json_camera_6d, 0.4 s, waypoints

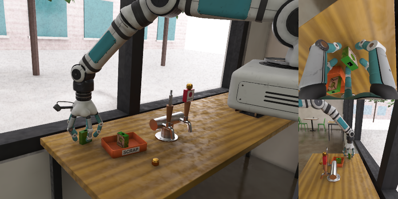R -263 141 965, -6 96 28, 60 -19 77, 68, tips 0 -42 147, 40 -13 146, 25 34 147, -25 34 146, -39 -12 147. Base. Camera 464, 7 -96 -28
{"arm": {"position": [-0.263, 0.141, 0.965], "rotation": [-0.794, -0.217, 0.568, 0.605, -0.188, 0.774], "gripper": 0.068, "thumb": [0.000, -0.042, 0.147], "index": [0.040, -0.013, 0.146], "middle": [0.025, 0.034, 0.147], "ring": [-0.025, 0.034, 0.146], "little": [-0.039, -0.012, 0.147]}, "base": [0.000, 0.000, 0.000]}

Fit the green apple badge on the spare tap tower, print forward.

{"arm": {"position": [-0.263, 0.141, 0.965], "rotation": [-0.794, -0.217, 0.568, 0.605, -0.188, 0.774], "gripper": 0.047, "thumb": [0.000, -0.029, 0.147], "index": [0.028, -0.009, 0.146], "middle": [0.017, 0.024, 0.147], "ring": [-0.018, 0.024, 0.146], "little": [-0.027, -0.009, 0.147]}, "base": [0.000, -0.001, 0.000]}
